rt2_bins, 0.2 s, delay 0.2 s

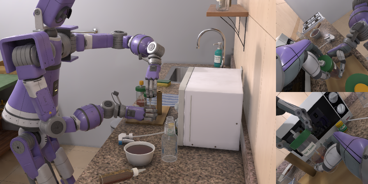R 473 160 60, 59 78 -21, 80 -61 1, 46, tips 16 12 124, 22 73 125, 4 74 125, -13 77 122. L 467 157 153, 0 0 -100, -4 100 0, 55, tips 17 -11 125, 21 -82 126, 4 -80 126, -12 -75 122. Base. Camera 763 -1443 646, -21 93 -29, 98 21 -1

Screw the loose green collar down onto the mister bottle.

0 128 128 128 128 128 128 170 128 128 128 128 128 128 128 128 128 128 128 128 128 128 128 128 128 128 147 126 128 128 128 128 128 128 128 128 128 128 128 128 128 128
